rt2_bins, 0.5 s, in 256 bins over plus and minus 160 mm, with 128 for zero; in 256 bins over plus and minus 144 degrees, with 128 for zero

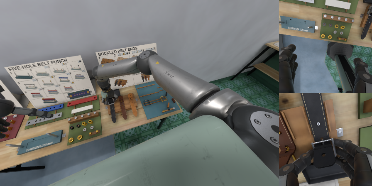R 580 45 49, 2 5 -100, 20 98 6, 46, tips 0 -33 145, 23 27 146, 0 31 146, -23 24 146. L 400 339 346, 0 0 -100, 0 -100 0, 126, tips 0 76 145, 23 -74 147, 0 -74 147, -23 -74 147. Base. Head -22 54. Camera 123 -25 708, 54 -22 -81, -37 -93 0

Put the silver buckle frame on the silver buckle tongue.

0 127 128 127 128 128 128 191 128 128 128 128 128 128 128 128 128 128 128 128 128 128 128 128 128 128 0 128 128 128 128 128 128 128 128 128 128 128 128 128 128 128 128 128
